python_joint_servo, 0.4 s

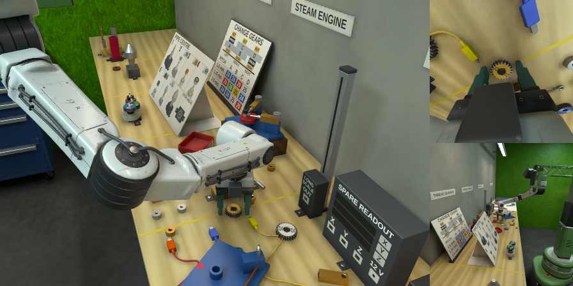R joints 67 67 -103 88 -113 77 -44, 767 -134 14, 0 0 -100, -94 34 0, 61. Torso joints 527. Base. Camera 477 -788 683, 29 79 -54, 94 -34 0
arm.servo_j([1.176, 1.177, -1.805, 1.534, -1.969, 1.338, -0.775])
arm.gripper.move(0.061)
torso.move(0.527)
base.move(0.000, 0.000, 0.000)

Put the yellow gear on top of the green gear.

arm.servo_j([1.178, 1.167, -1.795, 1.532, -1.977, 1.348, -0.780])
arm.gripper.move(0.034)
